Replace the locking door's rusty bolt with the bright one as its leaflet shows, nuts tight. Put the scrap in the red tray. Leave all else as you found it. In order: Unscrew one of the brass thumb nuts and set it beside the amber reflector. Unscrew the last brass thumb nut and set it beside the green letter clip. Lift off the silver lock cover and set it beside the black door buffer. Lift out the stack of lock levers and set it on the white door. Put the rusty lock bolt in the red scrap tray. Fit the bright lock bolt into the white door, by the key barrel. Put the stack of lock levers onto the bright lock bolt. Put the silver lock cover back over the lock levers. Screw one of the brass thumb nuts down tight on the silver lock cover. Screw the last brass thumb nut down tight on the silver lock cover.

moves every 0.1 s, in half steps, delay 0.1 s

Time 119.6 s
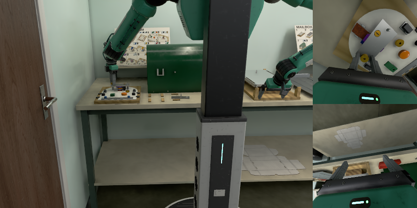C518 R647606599499581559400500499110e719505558 L427612706500600500527500404033e445542615

L498498498500618500500e477480502
L500498498500618500500
L498496498500618498500
L500498498500620498500
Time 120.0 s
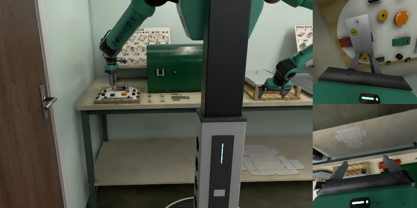C518 R646606599499581559400500499110e719505558 L427613706500600500454500411033e441539615

L498498498500618500500
L501498496500618500500
L500498498500618500500
L500498498500620500500
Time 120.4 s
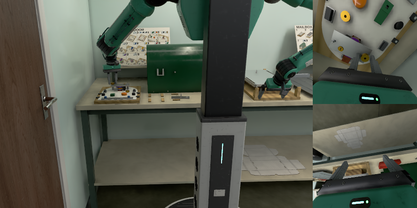C518 R647606599499581559400500499110e719505558 L427613705500600500403500477033e438537615

L498496498500620500500
L500496498500618500500
L500498498500618500500
L500498498500618500500e490482508
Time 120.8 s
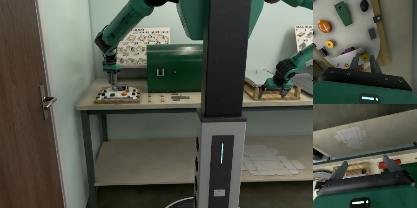C518 R646606599499581559400500499110e719505558 L427612706500600500419500559033e436534615

L498498498500618500500
L498498498500618500500
L500498498500618500500
L500496498500618500500
